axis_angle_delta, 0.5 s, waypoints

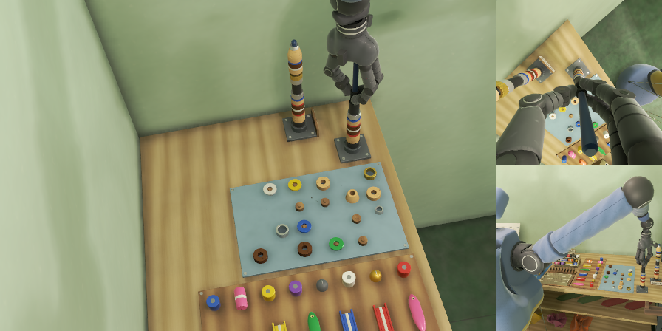R 517 -735 203, -5 0 -100, -80 60 4, 3, tips 0 -14 176, 15 9 177, -15 14 177. Base. Camera 696 201 1220, 5 -60 -80, -99 6 -11

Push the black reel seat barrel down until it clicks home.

position: -0.1 0.1 -2.6; rotation: 0.27 0.92 -0.29 0.1; gripper: 0.0; thumb: 0.0 2.5 -1.3; index: 0.0 -1.6 -0.8; middle: 0.0 -2.0 -0.9
base: 0.0 0.0 0.0
